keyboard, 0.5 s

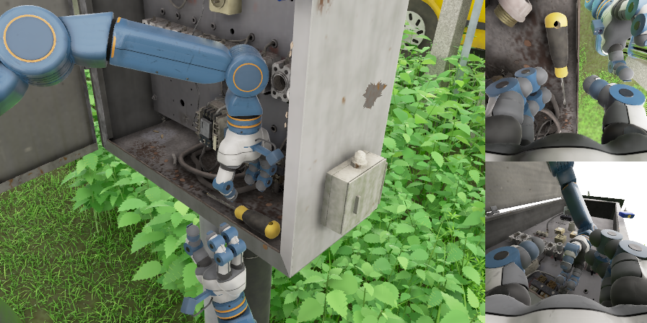R -58 505 602, -30 -91 30, 65 -42 -63, 52, tips 0 -38 116, 15 36 117, -15 36 117. L 5 450 691, 0 100 0, -72 0 -70, 41, tips 0 32 116, 15 -31 117, -15 -31 117. Camera 543, 0 50 86, 100 -1 0

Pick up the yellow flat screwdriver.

R> f4 w4 i3 j3 x1 L> d6 f2 w1 e2 z2
